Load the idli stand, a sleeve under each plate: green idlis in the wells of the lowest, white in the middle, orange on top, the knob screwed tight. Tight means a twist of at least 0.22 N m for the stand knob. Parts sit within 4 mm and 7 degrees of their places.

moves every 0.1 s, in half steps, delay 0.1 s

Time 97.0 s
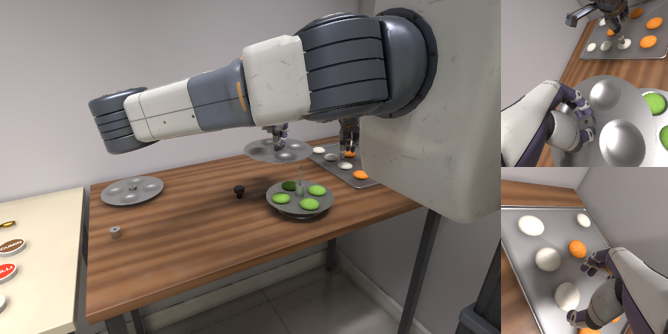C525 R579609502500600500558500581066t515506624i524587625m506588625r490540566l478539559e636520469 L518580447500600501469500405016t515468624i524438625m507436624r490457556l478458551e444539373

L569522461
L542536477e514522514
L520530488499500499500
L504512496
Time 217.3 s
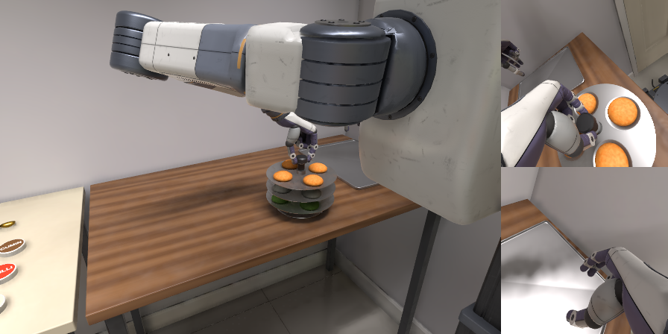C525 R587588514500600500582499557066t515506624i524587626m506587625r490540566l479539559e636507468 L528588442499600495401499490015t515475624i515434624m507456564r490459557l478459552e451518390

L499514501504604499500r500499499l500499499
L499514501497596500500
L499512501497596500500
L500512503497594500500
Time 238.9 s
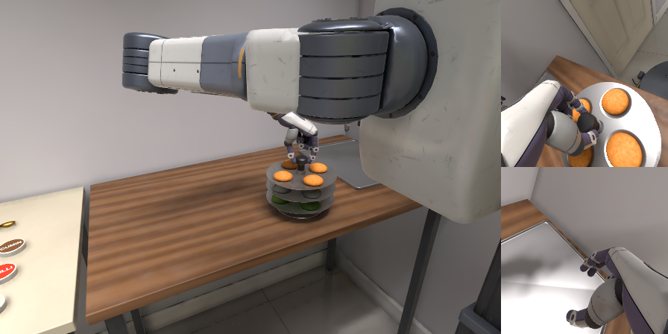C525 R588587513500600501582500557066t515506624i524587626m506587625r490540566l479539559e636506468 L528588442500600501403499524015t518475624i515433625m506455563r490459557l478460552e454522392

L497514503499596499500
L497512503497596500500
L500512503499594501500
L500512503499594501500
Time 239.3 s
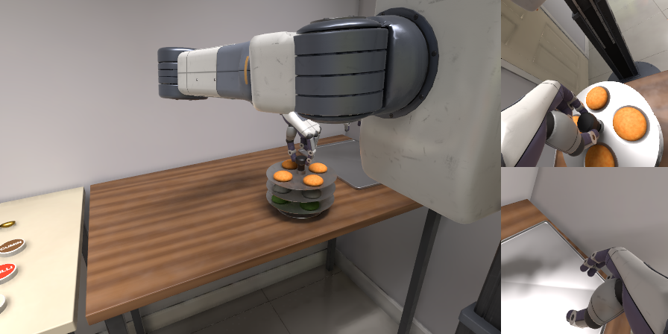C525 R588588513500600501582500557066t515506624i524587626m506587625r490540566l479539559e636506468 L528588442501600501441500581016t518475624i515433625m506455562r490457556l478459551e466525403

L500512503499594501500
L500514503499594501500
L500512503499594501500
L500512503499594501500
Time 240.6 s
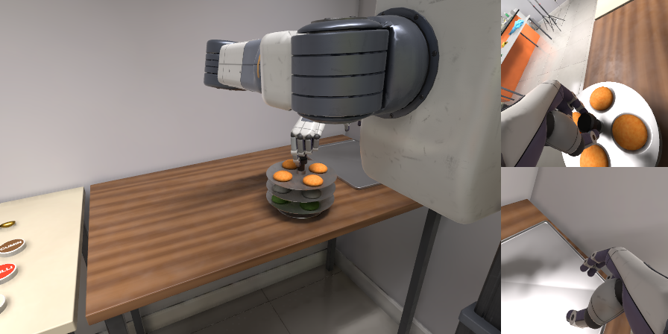C525 R588588514500600500582500557066t515506624i524587626m506587625r490540566l479539559e636506468 L528588442500600500556500583016t518475624i515433625m506455562r490457556l478458551e483522414

Re500500500 L500502500500438500500t500504500i500497500e487494493
L500502500500406500500t499509500i500492500m500501502r500501502l501500501
L500500500500394500500t498512500i500486499m500502507r500502504l501501504e454518475
L500498500499392499500t498509500i501490499m500501508r500503505l501501503
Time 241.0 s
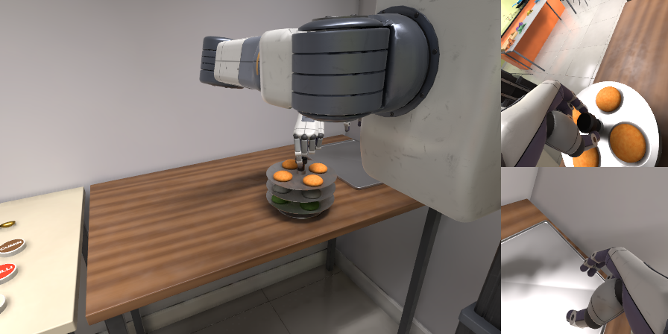C525 R588588514500600500582500557066t515506624i524587626m506587625r490540566l479539559e636506468 L528588442500600500510500599025t518481624i514426626m506455563r490458557l478459551e477523412

L500500500500392497500t498505500i501495500m500501507r500501506l501502505
L500500497501394499500m500500505l500500503
L500500497500396500500t499500500m500500504r500500504l500500503
L500500500500394500500l500500502e430502434
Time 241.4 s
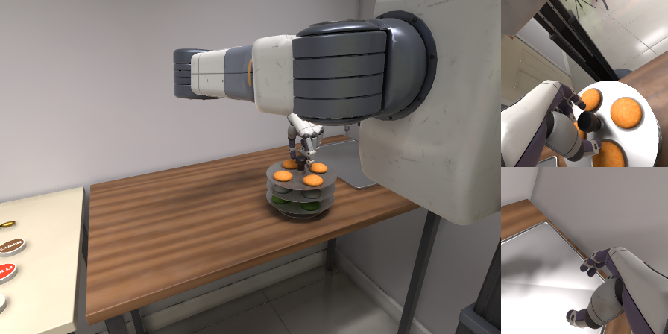C525 R587588514500600500582500557066t515506624i524587626m506587625r490540566l479539559e636506468 L528588442500600500436499577036t516488624i515418625m506457572r490459563l478460557e463527401

L500500500501392499500r500500502l501501503
L500500500501392499500l501500502
L500500497501396499500r500500501e448474436
L500500497501406499500
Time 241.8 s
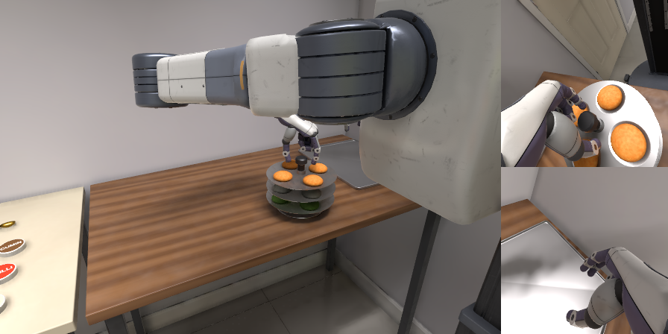C525 R587588514500600500582500557066t515506624i524587626m506587625r490540566l479539559e636506468 L528589442499600500400499507035t515488624i515419626m506456574r490459565l479461559e450524387

L501500499501418499500
L501500499500428500500
L501500499500432500500e490482485
Re499500501 L503500497500432500500e488526480
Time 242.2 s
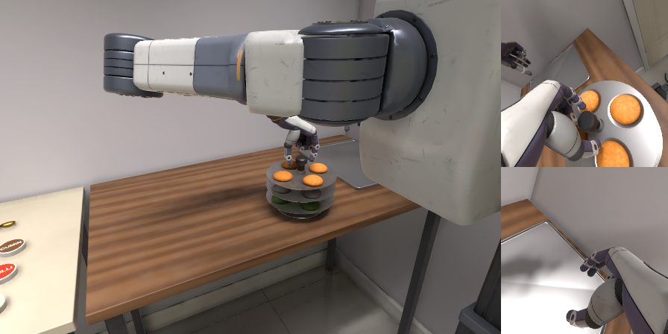C525 R588588514500600500582500557066t515506624i524587626m506587625r490540566l479539559e636507468 L528589442499600500414499450035t515488624i515419626m506456574r490460566l479460559e445517381

L501500499500432500500e493568479
L499500501501436499500e500580483
L499500504501458499500
hold
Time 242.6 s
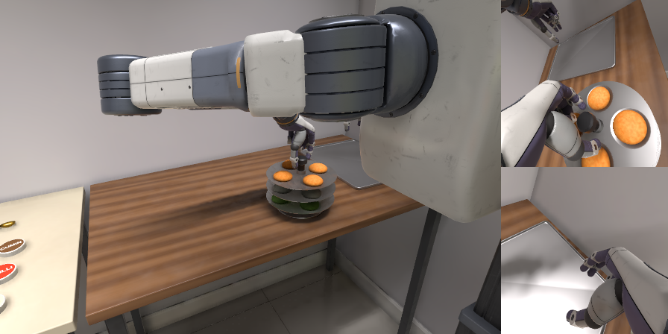C525 R587588514500600500582500557066t515506624i524587626m506587625r490540566l479539559e636507468 L528589441500600500445500416035t515488624i515419626m506456574r490460566l479460559e445530378

L501500501501498501500
hold
hold
hold
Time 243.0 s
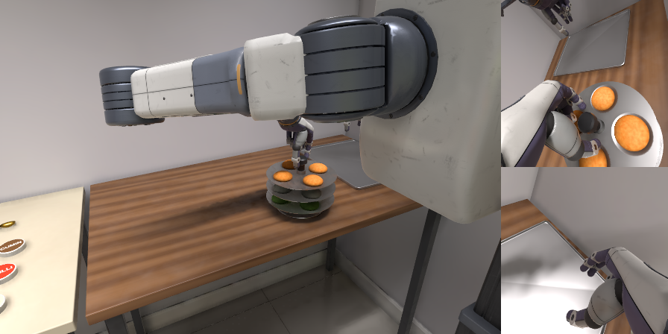C525 R588588514500600500582500557066t515506624i524587626m506587625r490540566l479539559e636507468 L528588442500600501448500415035t515488624i515419626m506456574r490460566l479460559e445530378

hold
L499500501
hold
hold
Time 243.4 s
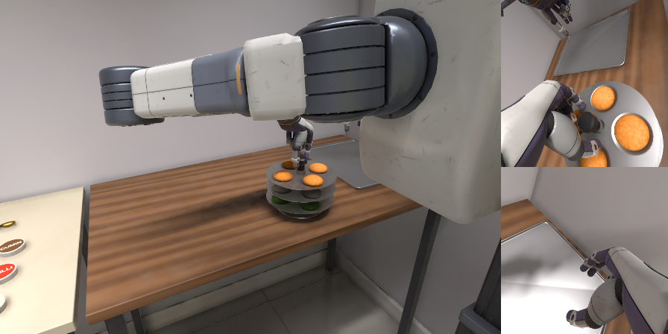C525 R588588514500600500582500557066t515506624i524587626m506587625r490540566l479539559e636507468 L528588442500600501448500415035t515488624i515419626m506456574r490460566l479460559e445530378

L499500499
hold
hold
L500498500t500488500i500512500
L501496499499500499500
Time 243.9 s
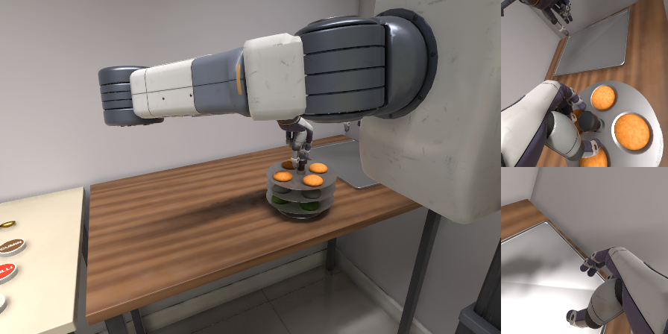C525 R588588514500600500582500557066t515506624i524587626m506587625r490540566l479539559e636507468 L528588442500600501448500415032t515486624i515421626m506456574r490460566l479460559e445530377

L503494500t500489500i500512500
Lt500491500i500509500
L500500500t500491500i500501499
L500502500t501488497i502516496m500500499r500500499l500500499
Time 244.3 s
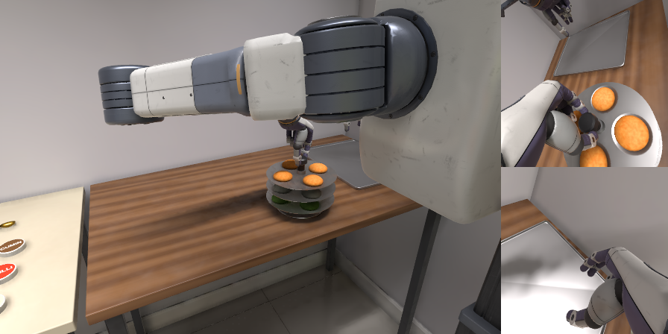C525 R588588514500600500582500557066t515506624i524587626m506587625r490540566l479539559e636507468 L528588442500600500448500415017t515476625i515430626m506456574r490460566l479460559e445530378

L500508500t503473490i505531488m500500497r500500497l500500497
L500512500t504462482i507542479
L501514499499510501500i504540480m500500497r500500497
L503512497499528501500t507460482i499539479m500500497r500500497l501499498
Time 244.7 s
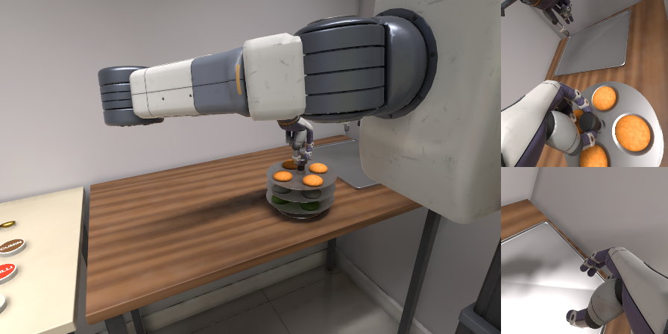C525 R587588514500600500582500557066t515506624i524587626m506587625r490540566l479539559e636507468 L528588442500600500446500416014t512474623i519434625m506456571r490460563l479460557e445530378

L497512500499542501500i504539480m500500497l501499498
L496512501497546500500t510460482m500500497r500500497l501499498
L497512500497546500500m500500497r500500497l500500498
L497512500500548500500
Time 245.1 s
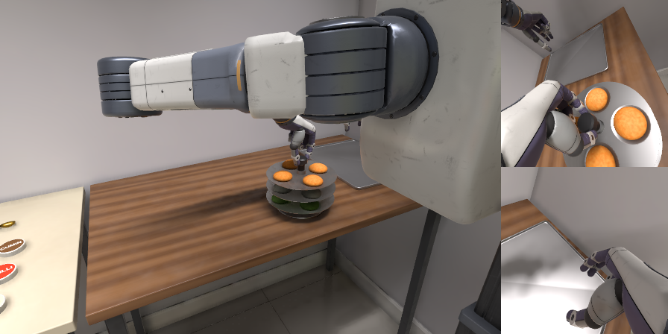C525 R588588514500600500582500557066t515506624i524587626m506587625r490540566l479539559e636507468 L528588442500600500422499437014t518474624i515433625m506456567r490460560l479459554e445526379

L499512499500548500500t503461482i508539481m500500497r500499497l500500498
L500512497499546499500
L501512496497548500500t498462483m500499497l500499498
L501512496497548500500
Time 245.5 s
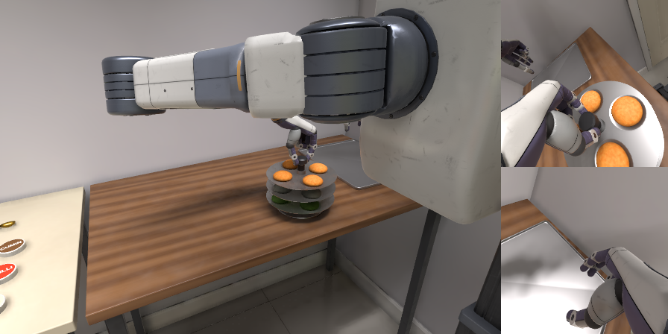C525 R588588514500600500582500557066t515506624i524587626m506587625r490540566l479539559e636507468 L528588442500600500406500467014t522473623i515433625m506456564r490459557l479459552e446527381

L501512496499548501500t497462483i508540480r499499499
L499514496500548500500
L499512496497548500500
L499512496497550500500
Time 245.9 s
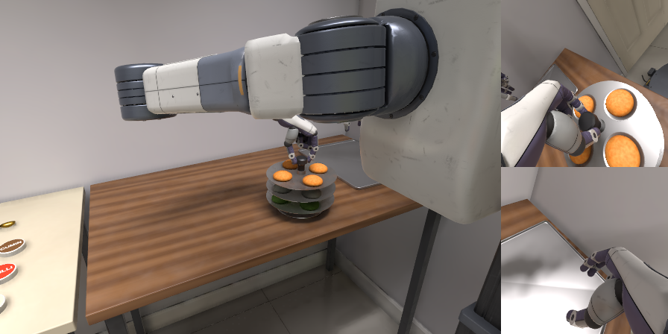C525 R588588514500600500582500557066t515506624i524587626m506587625r490540566l479539559e636507468 L528588442500600500400500500014t521473623i515433625m506455563r490458556l478459551e450531386

L500514497499550501500
L500512497499548501500t496462483r500499499
L499512496499538501500
hold
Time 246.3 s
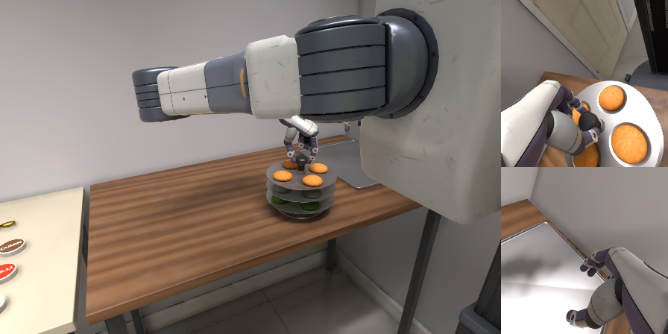C525 R588588514500600500582500557066t515506624i524587626m506587625r490540566l479539559e636507468 L528588442500600500405500531014t521473623i515433625m506455563r490458556l478459551e455532391

Lt495462483r500499500
hold
hold
L499506499500502500500t496480494i504522493
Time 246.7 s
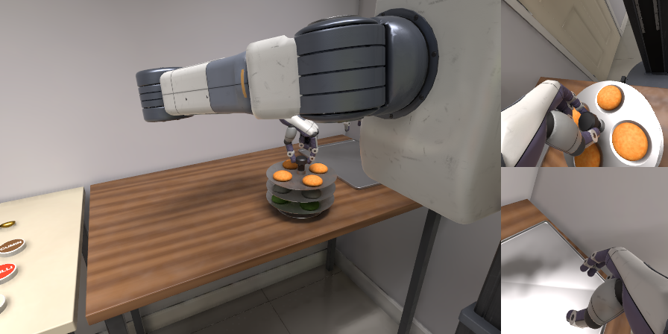C525 R588588514500600500582500557066t515506624i524587626m506587625r490540566l479539559e636507468 L528588442500600500406500533014t521473623i515433625m506455563r490457556l478459551e455532392

L500508497500504500500t501500500i500501500r500501500
L499508496t500502500i500498500
L499502496t500504500i500496500
L499478499t498511500i500490500m500501503r500501502l500501501
L497452497t496518500i501481500m500500506r500501504l500501504
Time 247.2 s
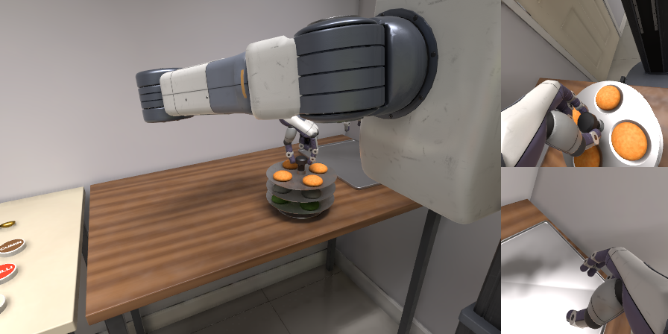C525 R588588514500600500582500557066t515506624i524587626m506587625r490540566l479539559e636507468 L528588442500600500406500535019t521477624i515429625m506455563r490458556l478459551e455532392

L484436482t495513500i500487500m500500506r500501503l500501503
L468432464497500500500t496507500i501494500m500500506r500501506l501501506e468464466
L454442447i500501500m500501505e458464448
L445458436t498500500m500501505r500500504
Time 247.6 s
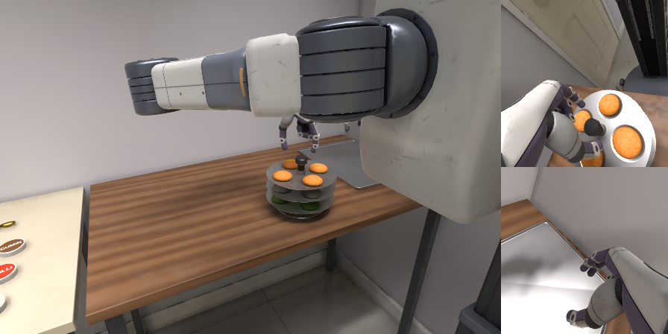C525 R588588514500600500582500557066t515506624i524587626m506587625r490540566l479539559e636507468 L523575437499600500406500535041t516491624i515415625m506456570r490460562l478460556e449525385

L438470429r500500502l500500502
L438478431t499499501r500500502
L448484441
L463490455
